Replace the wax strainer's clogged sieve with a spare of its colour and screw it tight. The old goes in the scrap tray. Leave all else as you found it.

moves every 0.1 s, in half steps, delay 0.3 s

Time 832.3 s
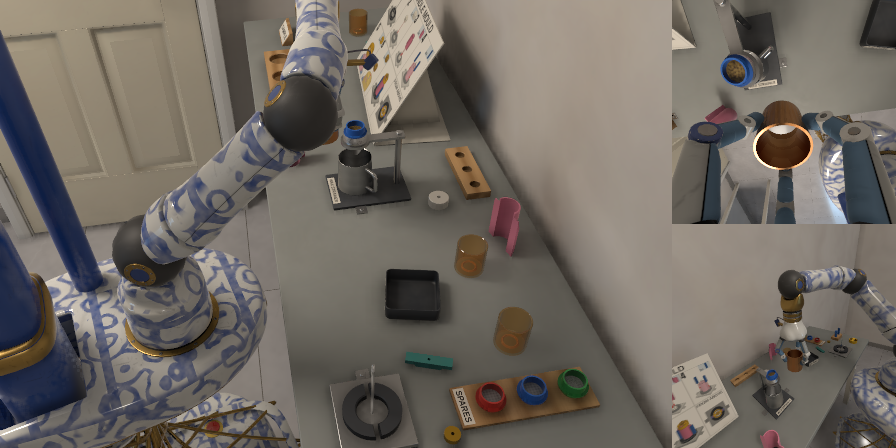C543 R489671503501600500445501416050t500467646i527515646m470520646e486612424

R497626497501558503500
R500616500500548500500t500523491i476487489
R502602501500534500500
R500586500502520501500
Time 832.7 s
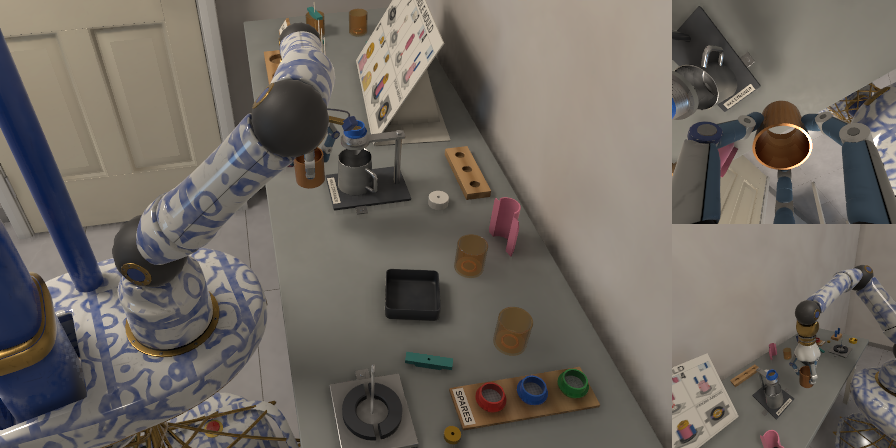C543 R482694497500600500415500447050t500466646i526516646m469518646e483610417

R500570500t500517494i482490492m521484490e523524521
R500548500501502498500t500506498i494497498m508494498e520520515
R500532500t500499500i501500500m500500501e512514512
R500516500t500499500i501501500m499501500e505506504
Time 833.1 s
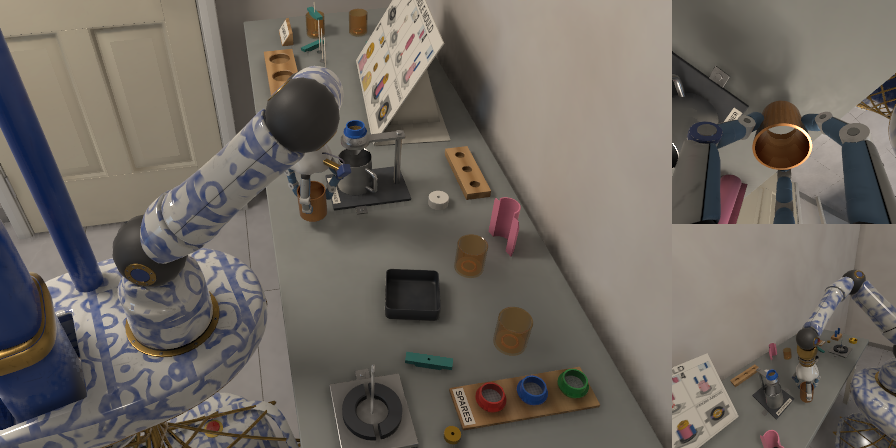C543 R482714497499600500406500467050t500466646i526515646m469518646e486613424

Rt500499500i501501500m499501500
Rt500499500i502501500m499501500
Rt500495500i507504500m496502500
Rt500491500i510505500m493503499
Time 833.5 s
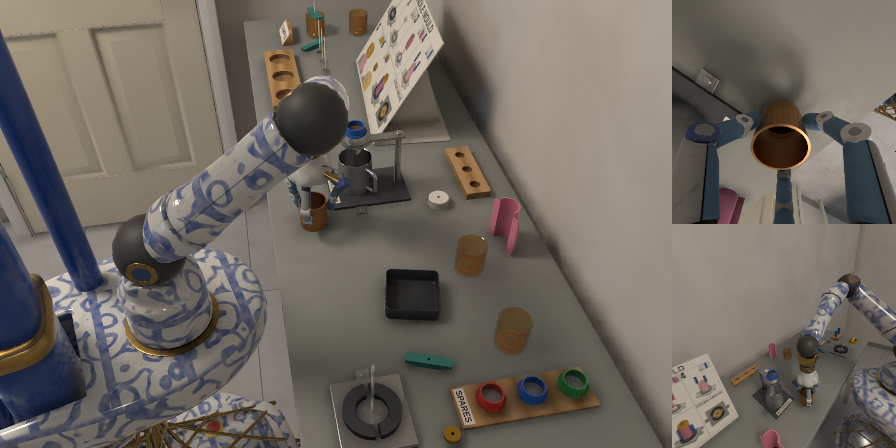C543 R482721497500600500405500467055t500463646i527516646m467520647e489616427

Rt500493500m495502499
Rt500497501i506503501m498501500
R500488500
R500468500t500501500
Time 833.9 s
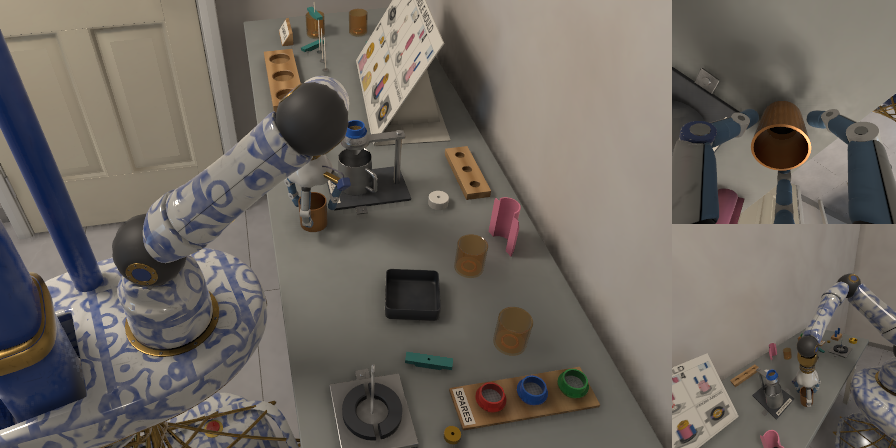C543 R482721497500600500406500467067t500457646i534520646m463522647e489616427

R498442499t500505500i496497500m504498500
R499418497t500506500i493496500m505497500
R499398497t500505500i495497500
R498386499t500506500i495497500m504497500
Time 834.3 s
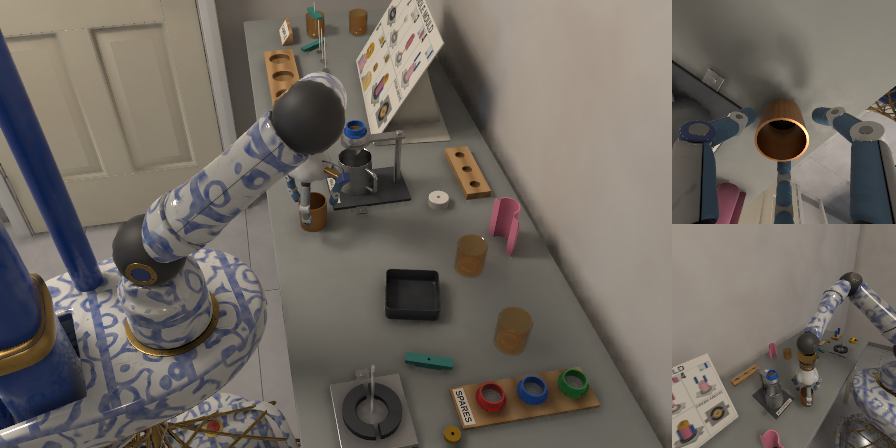C543 R482714497500600500405501467071t500457647i538522647m462522647e487613425

R503380503499498502500t500505500i496498500m505497500e471476476
R510382511t500503499i496498499m503498499
R526400531499496502500t500508498i490494497m510494497
R548430559t500501500i499500500m502499500
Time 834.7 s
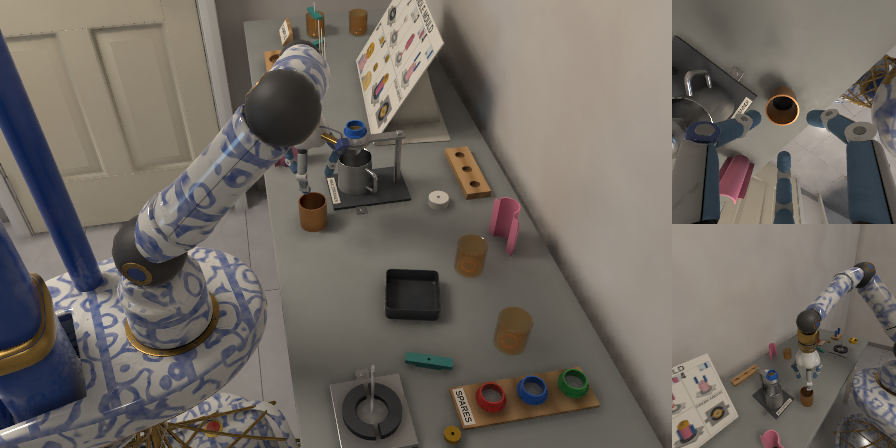C543 R483691497501600501406501467057t500464647i531518647m468519647e479606418

R566464577
R573486583500498500500t500497501
R566500577
R558510567500498500500i501500500
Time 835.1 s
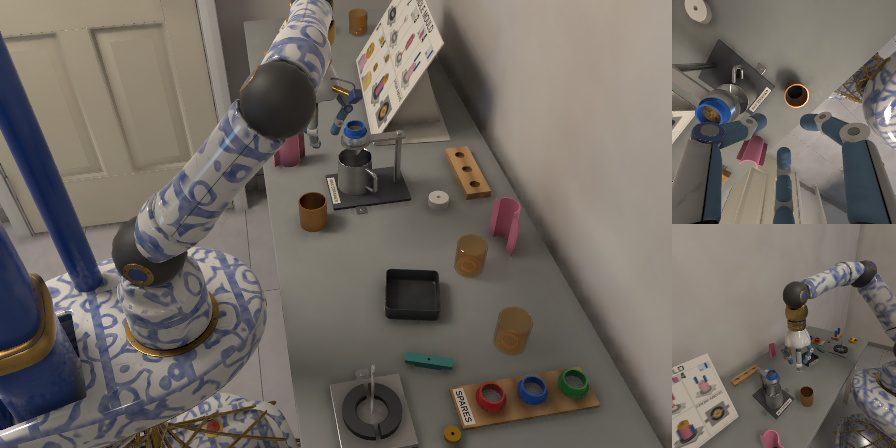C543 R490676506500600500406500465046t500469646i526515646m473515646e479606423

R545516551501498498500
R529522533e516530533
R516522518
R509516509
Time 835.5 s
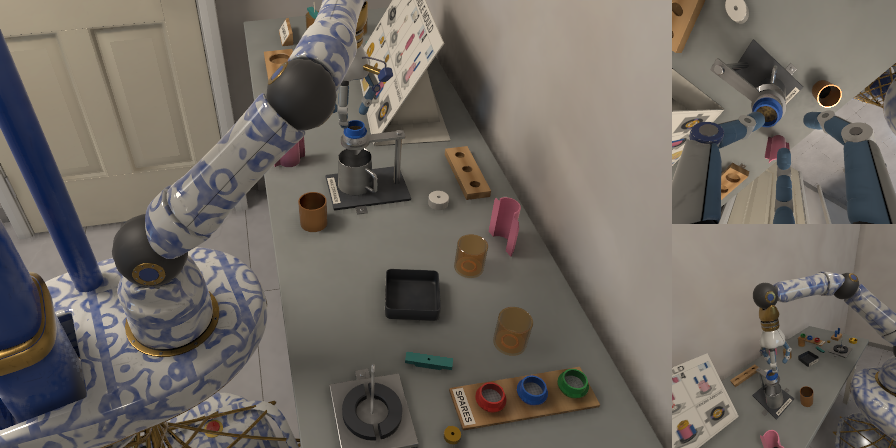C543 R503676521499600500407499464051t500466647i529517647m471517647e485615440

R503508503
hold
hold
hold
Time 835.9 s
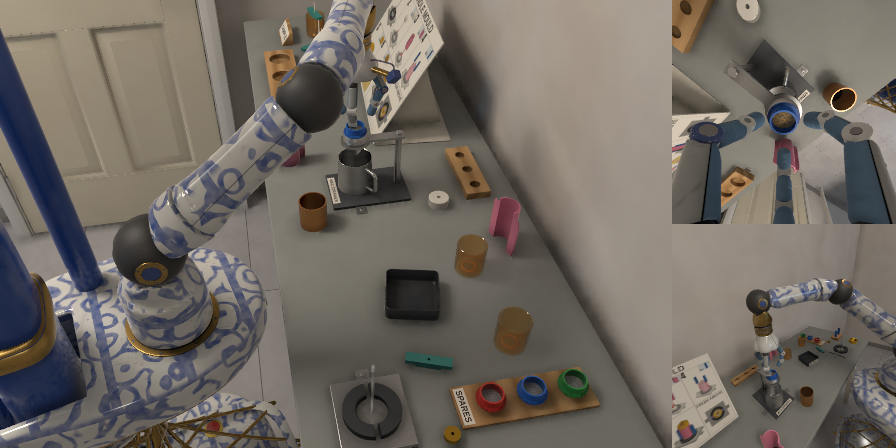C543 R506680524500600500407500464051t500466647i529517647m471517647e488620445

R500516500
R497532501t500503500i498499500m503499500
R497534501t500505500i496498500m504497500
R497526501t500505500m504497500
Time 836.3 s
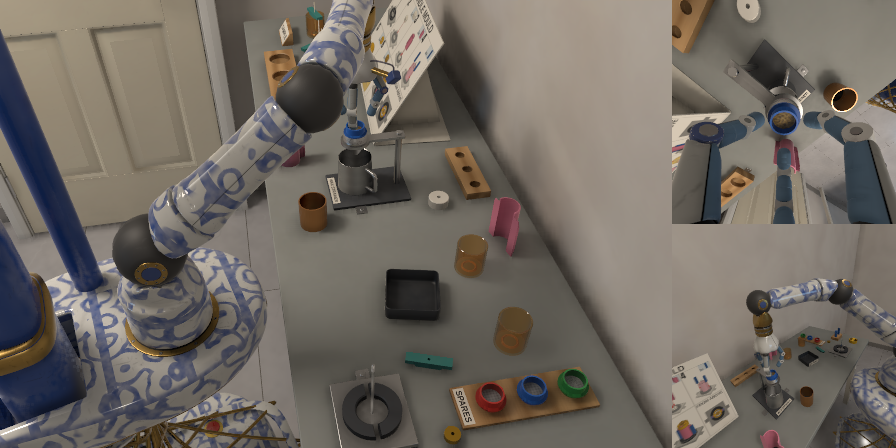C543 R506681524500600500407500464051t500466647i529517647m471517647e488620444

R497514501t500505500i496498500m504497500
Rt500505500i496498500m505498500
R500500500t500505500i496498500m505498500
Rt500505500i496497500m505498500
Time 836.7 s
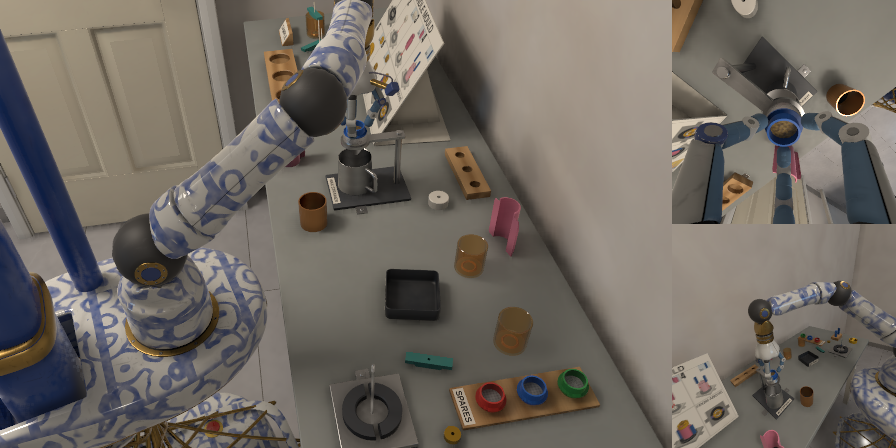C543 R506687524500600500407500464042t500471647i526515646m475514647e489621444

Rt500499500i496497500m505497500
Rt500503499i497498499m504497499
R500496500t500508497i492495496m509495496
R501476498t500513495i487493494m513493493
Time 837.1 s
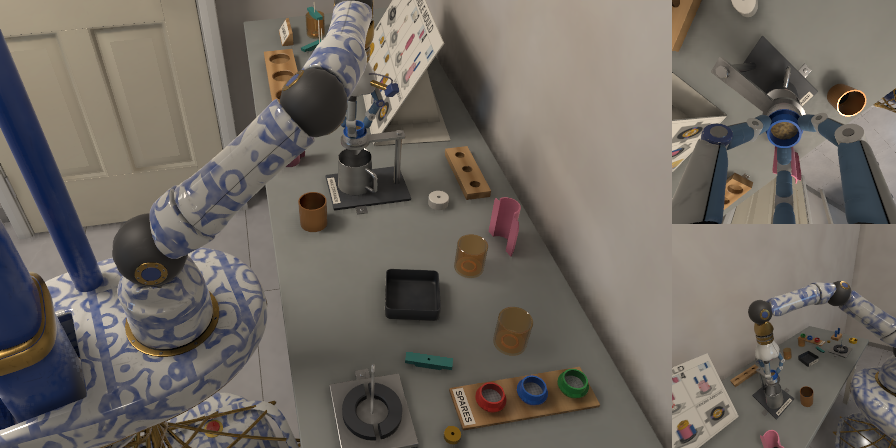C543 R506687525500600500407500464035t500474647i523513647m479512647e489621444

R502454490t500513495i486493494m514492493
R510450457507504494500
R523462418515510487500e484450392
R532484389523516477500i487492494e467440352
R533504377529522469500e439436335
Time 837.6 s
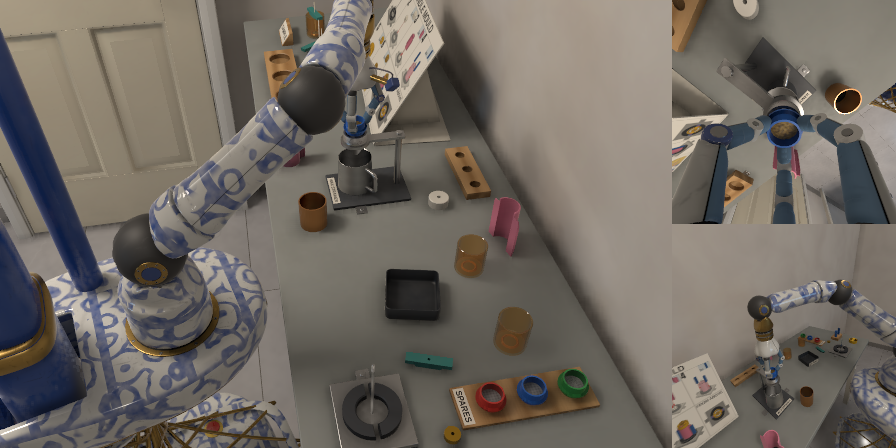C543 R506682524500600500407500464032t500476647i522513646m480512647e488620444

R532516372531524464500e411438345
R533518370530526461500e389446366
R533520370527526459500e377452397
R533520372520526461500e377460432
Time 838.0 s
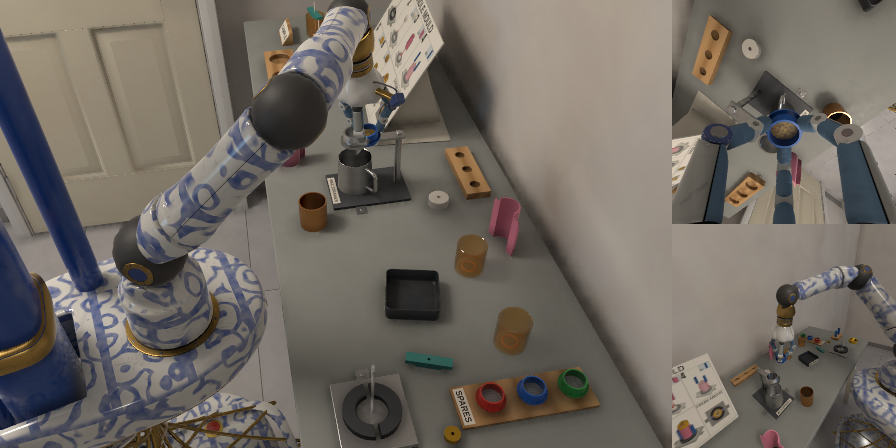C543 R512678504517597516405520476032t500476647i522513646m480512647e480607416

R534520373509528475500e407478452
R536522374498528495500e451500458
R541528378489528519500
R538542385484528537500
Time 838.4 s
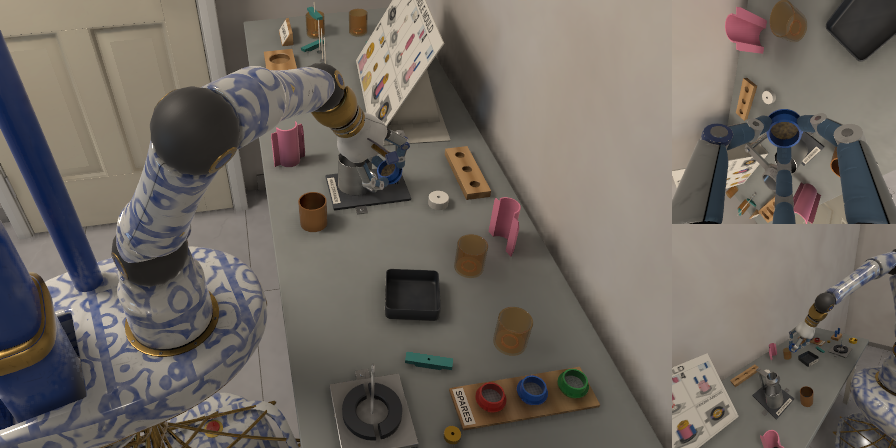C543 R520681477548583528413550500032t500476647i522513646m480512647e456597393

R532562409485526548500
R524578436488526552500
R516582463490526552500e603560504
R508576486492524549500
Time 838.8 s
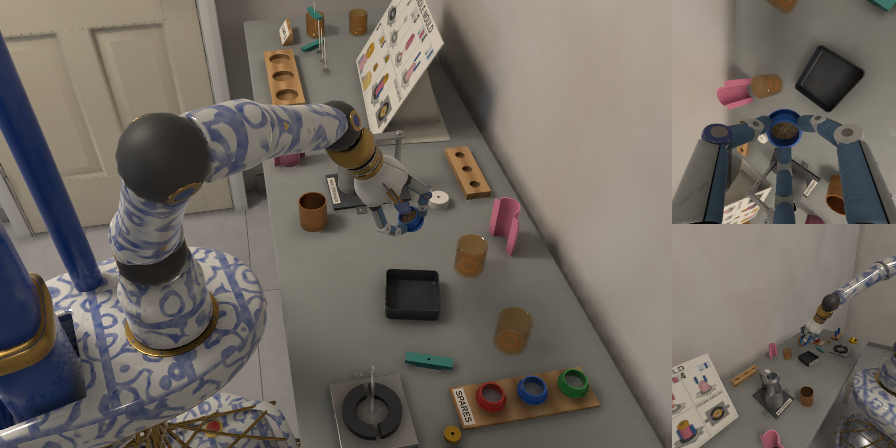C543 R527688451544588514411542515032t500476647i522513646m480512647e453600384

R503562497493518536500
R501544503496512524500
R499522502497506512500
hold
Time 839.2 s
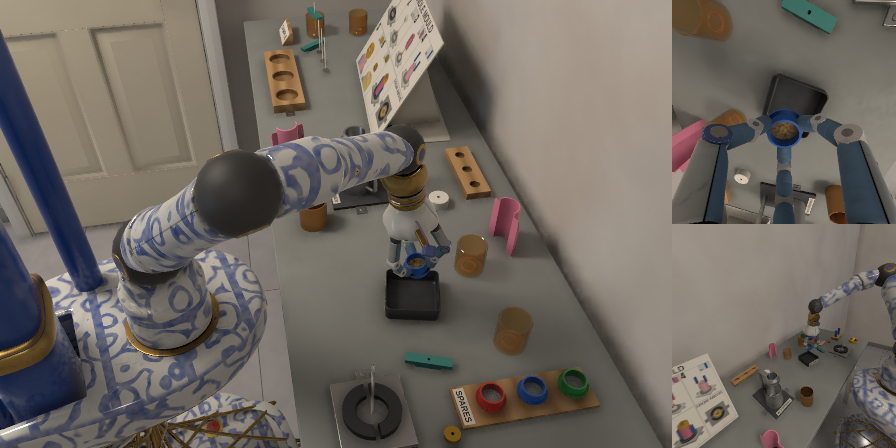C543 R530706442508600502405507531032t500476647i522513646m480512647e476615384

hold
hold
hold
R496518500500498500500
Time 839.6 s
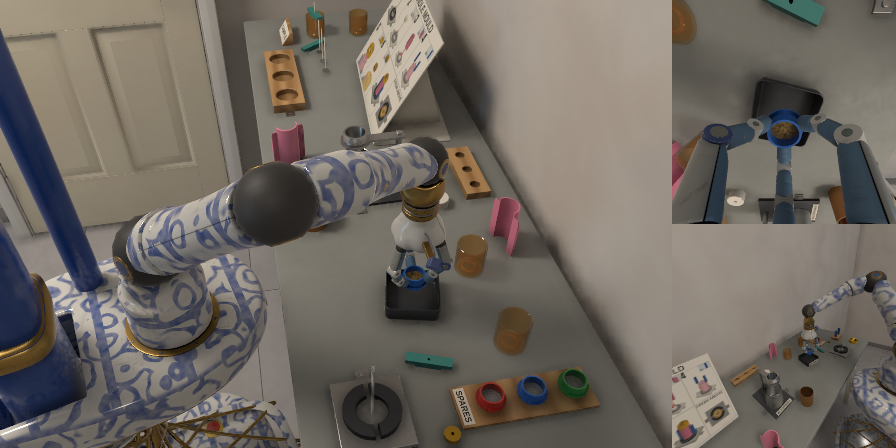C543 R530711442500600500406500535032t500476647i522513646m480512647e479617386

R492538499
R494548499
R496548498t500508497i490494496m510493495
R500538500t500503499i497498499m503498499
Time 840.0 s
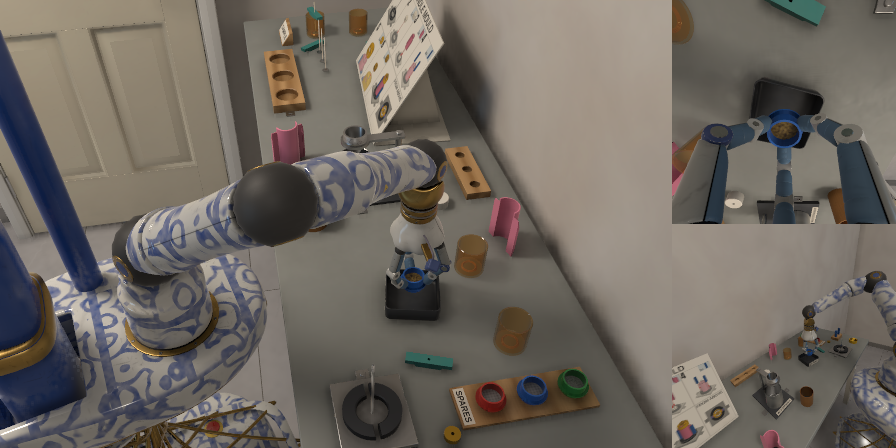C543 R529714442500600500406500534032t500476647i522513646m480512647e480618385

R500526500t500499500i501500500m499500500
R500512500t500499500i501501500m499501500
R500504500t500498500i502501500m499501500
Rt500498500i502501500m498501500
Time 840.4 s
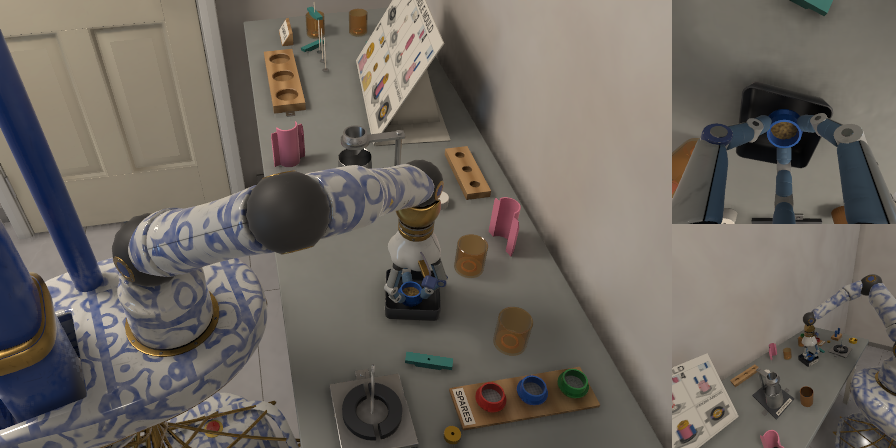C543 R529723442500600500406500534034t500475647i523513647m479512647e483621386

R500500500500498500500t500495500i504502500m495503500
hold
Ri502501500
R500494500
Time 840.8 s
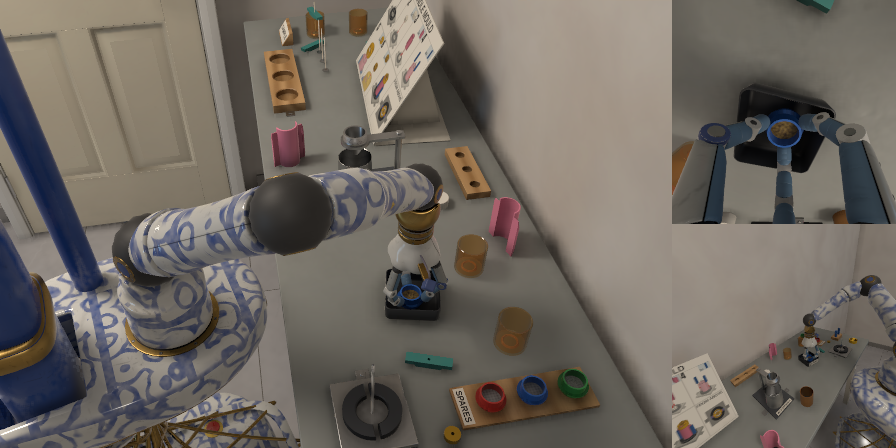C543 R529723442500600500406500534038t500473647i524514647m477513647e484621386

R498476499e490494493
R499452497501502498500
R507428490502506495500
R518414479503512488500t500498500i502501500m498501500
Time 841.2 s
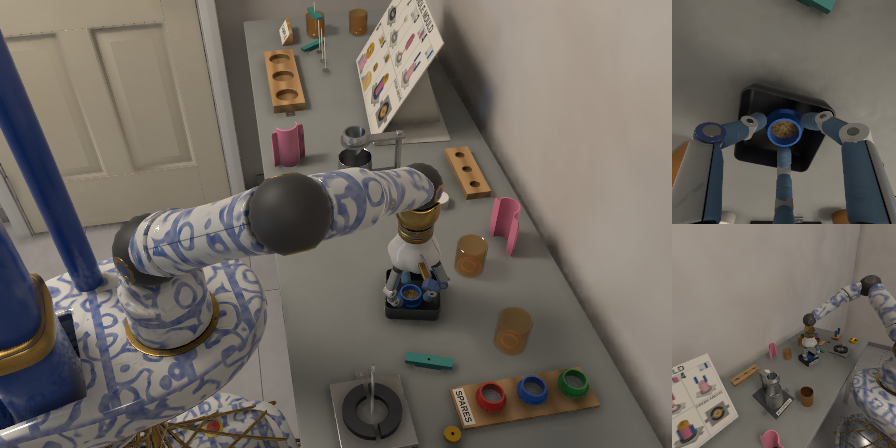C543 R529722442500600500406500533046t500469647i527516647m473516647e484621386

R538424453504522476500t500497500
R558442427505534465500i502501500e432460476
R572464412507542455500
R578480408508546451500
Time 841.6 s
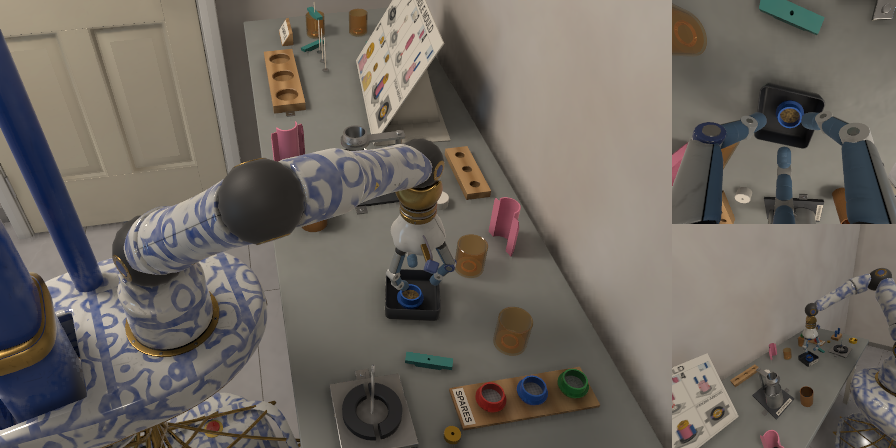C543 R532707439507600502408506539048t500468647i528516647m472516647e476615384

R579490410510544458500
R583496407509544469500
R585498406511546494500e531532479
R585500406514546517500e565566467
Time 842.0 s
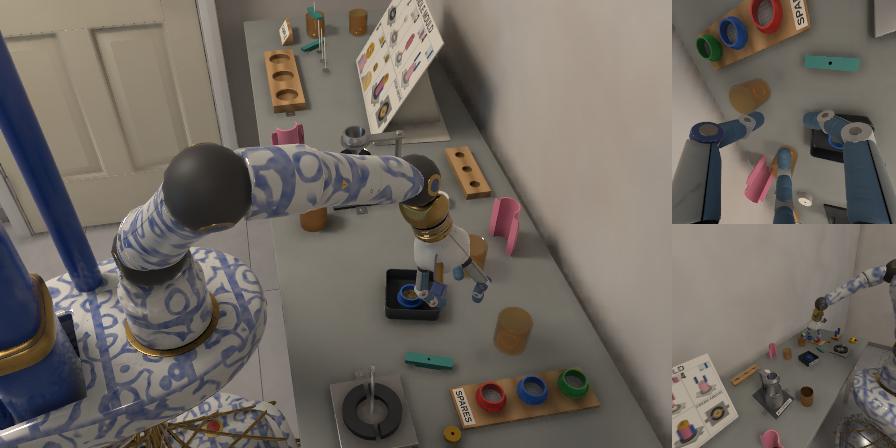C543 R548700420538593500430528565051t500466647i529517647m471517647e463607381

R584512410517546536500e593592478
R574524421517546545500e609606505
R553544445515542546500e606608527
R532558466513536541500
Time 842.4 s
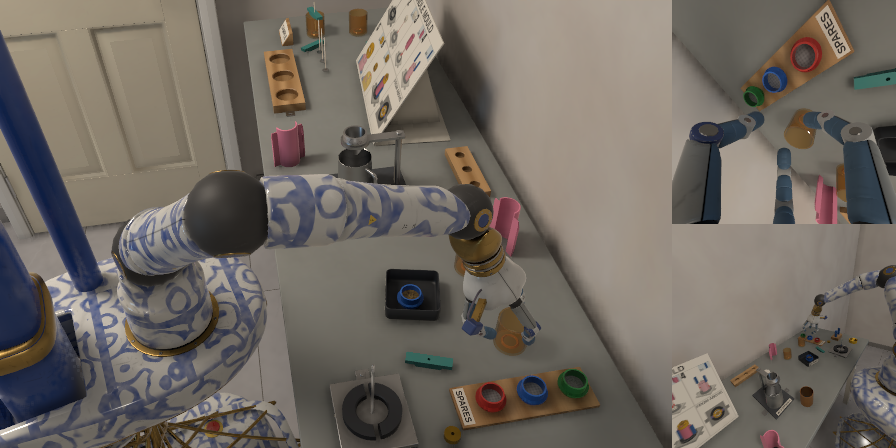C543 R565700400535593495455521587051t500466647i529517647m471517647e468613377

R515554487506526527500
R505542498502514514500
R499526502499506506500
R500514500
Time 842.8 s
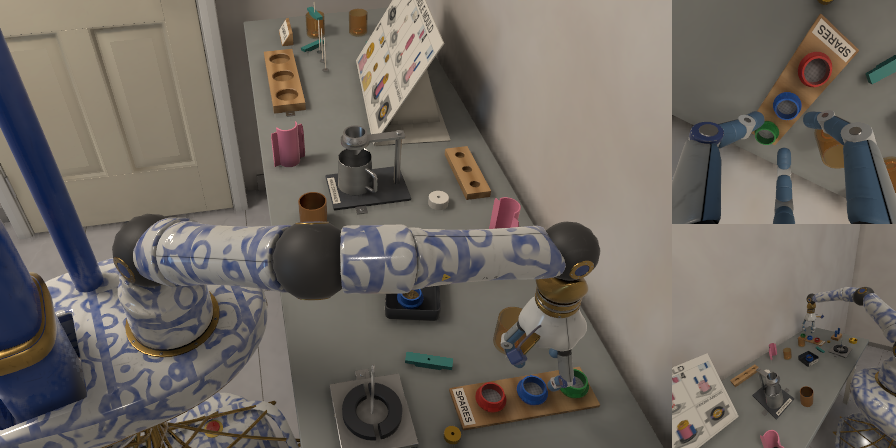C543 R575709389504600500479501598051t500466647i529517647m471517647e490635380

hold
R502502501500500500500
hold
hold
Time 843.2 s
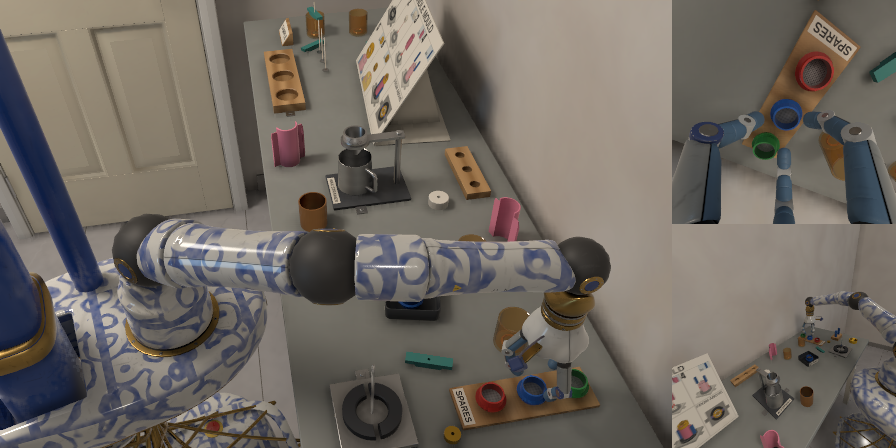C543 R575714389500600500483500599051t500466647i529517647m471517647e494641383

R497518503
R493538506t500504500i497498500m503498500
R494544504t500506500i495497500m505497500
R497534501
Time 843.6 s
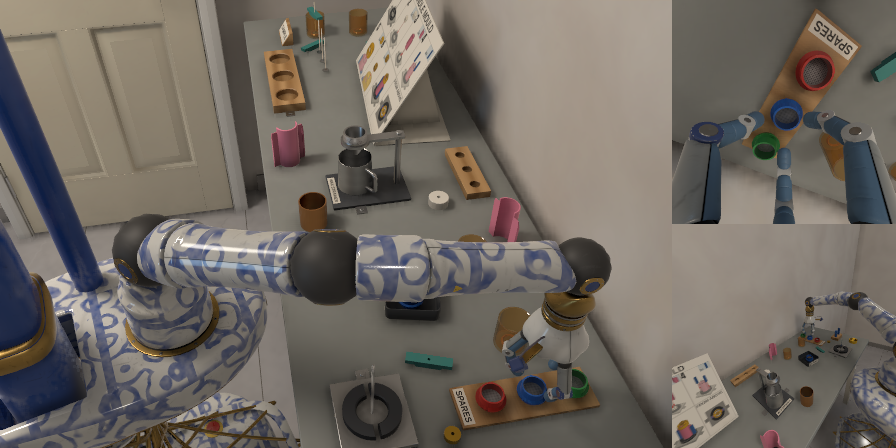C543 R575715390500600500483500599051t500466647i529517647m471517647e494642383

R500520500t500506500i495497500m505497500
Rt500506500i495497500m505497500
Rt500506500i495497500m505497500
Rt500500499i500500499m505497500
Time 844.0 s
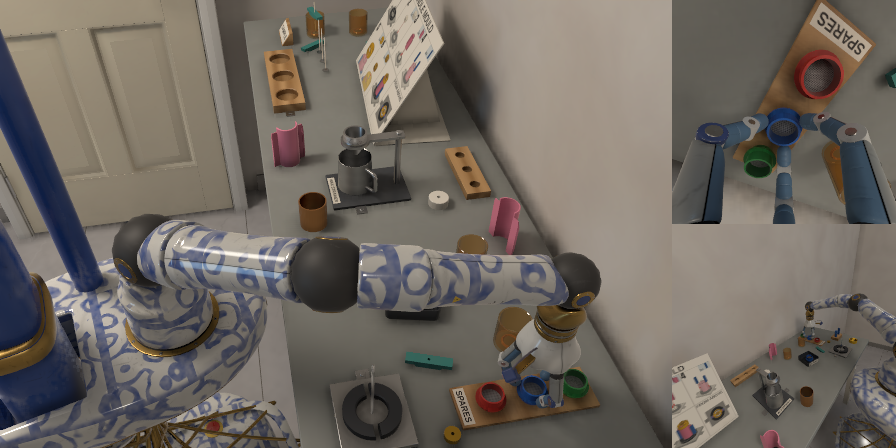C543 R574723390500600500483500599041t500471647i525514647m475514647e494643382

Rt500505498i494496497m506496497
Rt500509496i489493495m511494494
R500496500m510494495
R500474500
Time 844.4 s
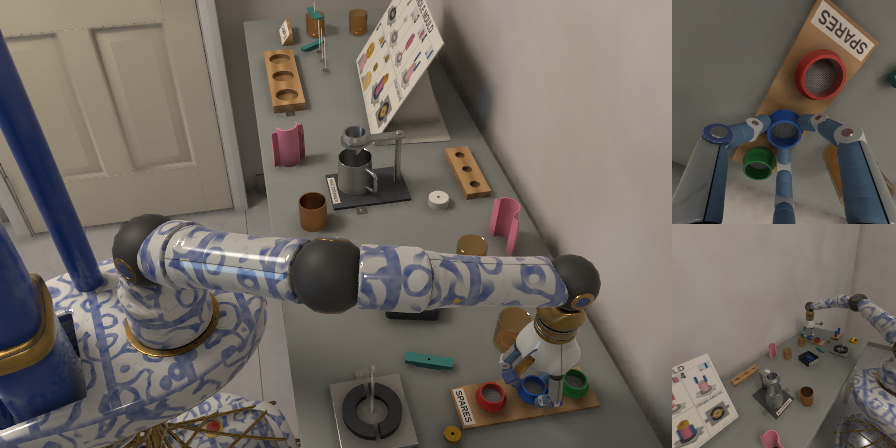C543 R574723390500600500483500599036t500474647i523514647m478513648e494644382

R500448500
R497416501499496493500
R497394501496490485500e465438491
R493378501492480474500e443420481
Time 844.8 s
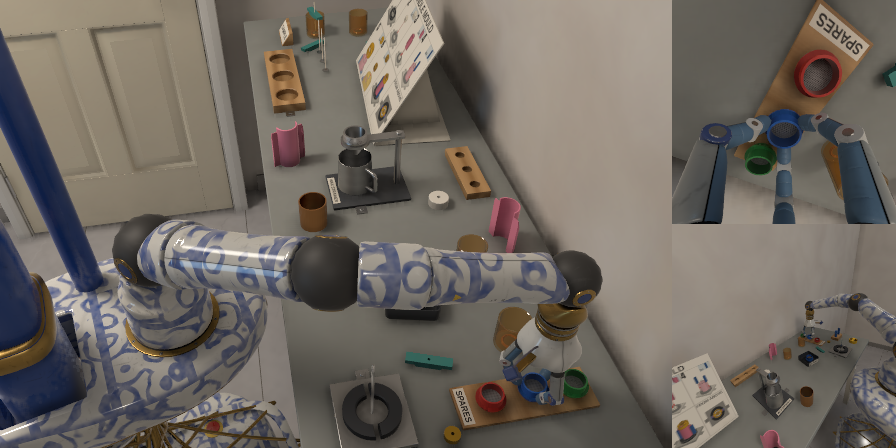C543 R574719390500600500483500599034t500475646i523513647m479512647e494643382

R492372508489472465500e422406479
R483374523485468456500t500510497i488492495m511494495e402396485
R473390545482466451500t500511496i486491494m512493494
R458426575483466449500i485491493m514492493
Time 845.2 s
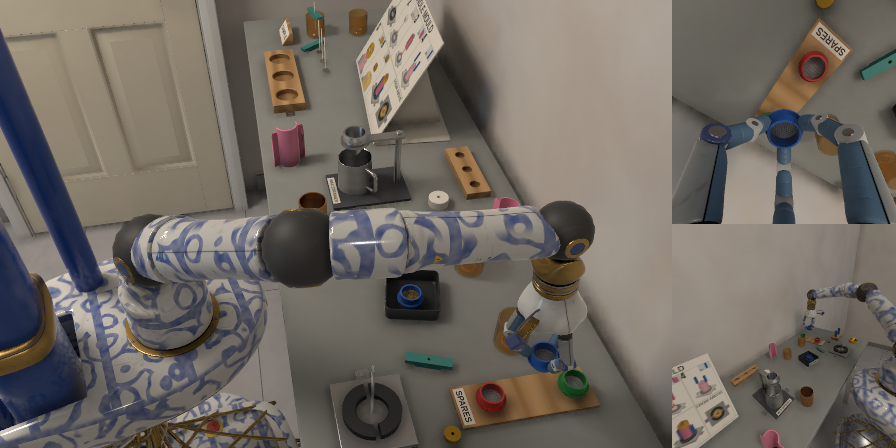C543 R574697391514599497473507596034t500475646i523513647m479512647e487630381

R445464600485464450500
R438492615485464454500
R437504618489466460500e417424593
R437506618492466473500e436444594
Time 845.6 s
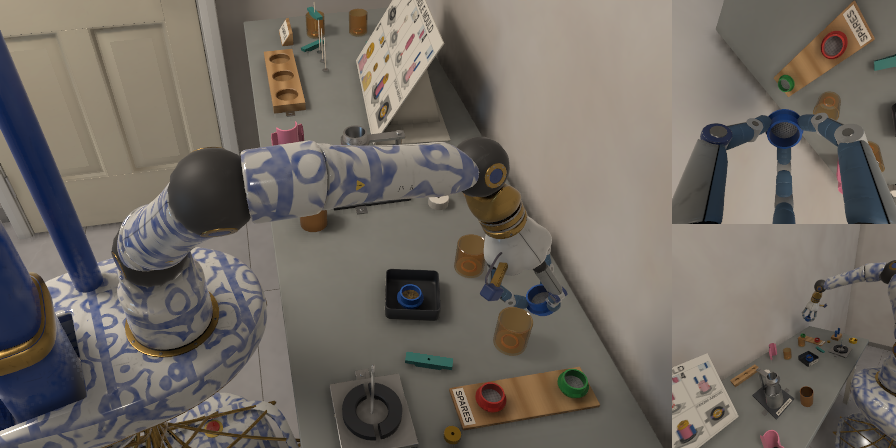C543 R568677402550586493458531585034t500475647i523513647m479512647e464608380

R438506619495464487500t500510496i487492494m512494494e449462585
R441504618495464496500t500511496i485491494m513493494e463478560
R442502616496464500500i485490493m514493494e475488531
R442500616495464502500e485494509
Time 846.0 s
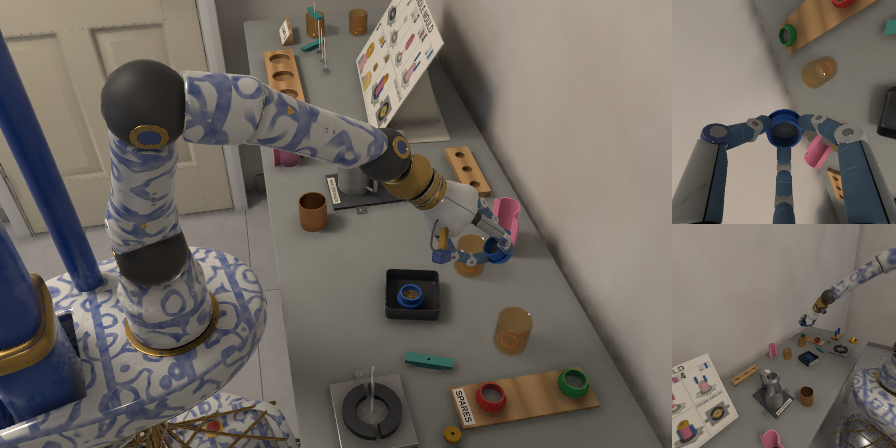C543 R555676427571571502448549570034t500475647i523513647m479512647e446592399

R442500616495464502500e495500498
R444498617497464503500e501502492
R444496617497462503500e512504488
R442496616495462507500e539512471
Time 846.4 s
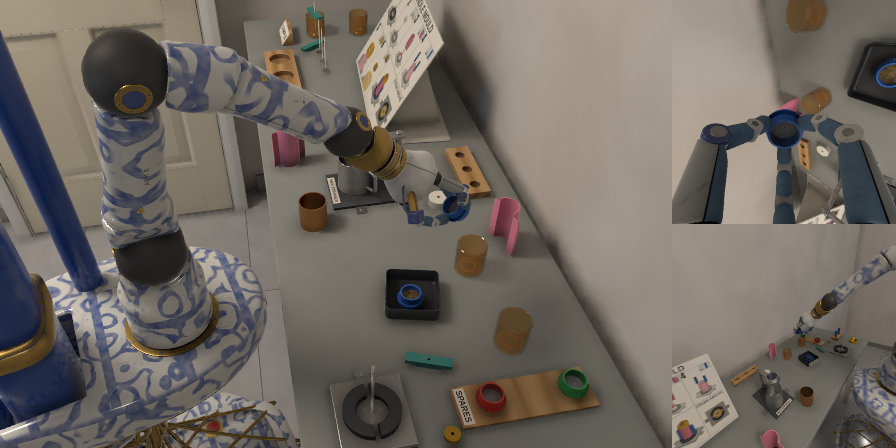C543 R542676452569571517433553552034t500475646i523513647m479512647e439588409

R444494617493464512500e571524459
R446492618486464522500
R446494618476464533500
R446498618470464539500
